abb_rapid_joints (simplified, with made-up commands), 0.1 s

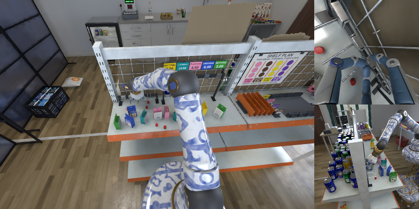R joints -2 45 32 87 -65 35 128, 682 203 64, 54 1 -84, 43 -86 27, 10, tips 0 -11 132, 15 9 149, -9 5 132. Torso joints 558. Base. Camera 18 142 682, 68 -8 -73, -11 -99 0
MoveAbsJ [-1.5,45.4,31.6,87.2,-65.0,34.8,128.2], v10, fine, tool0;
g_MoveTo 9.8;
Set_thumb [0.0,-10.7,132.5];
Set_index [15.3,8.8,148.9];
Set_middle [-9.3,4.7,132.0];
Set_torso [558.0];
Set_base [0.0,0.0,0.0];

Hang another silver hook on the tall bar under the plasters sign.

MoveAbsJ [-1.3,45.3,32.2,86.5,-64.1,35.6,127.0], v30, fine, tool0;
g_MoveTo 0.0;
Set_thumb [0.0,-10.3,132.9];
Set_index [8.0,4.7,146.0];
Set_middle [-8.8,5.7,132.3];
Set_base [-0.1,0.0,0.0];
